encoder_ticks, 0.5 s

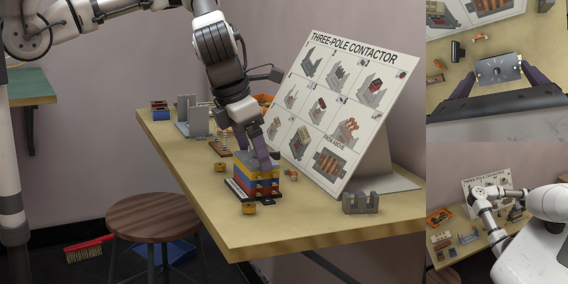R joints 17 107 100 109 97 80 -105, 475 -475 73, 32 -13 -94, -37 -93 0, 100. Torso joints 586. Base. Camera -184 -1173 424, 59 74 -32, 78 -63 0
2237,3268,3189,3288,3150,2956,853,100,586,0,0,2048

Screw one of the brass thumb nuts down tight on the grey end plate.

2209,3293,3147,3299,3105,2970,919,95,586,0,0,2048
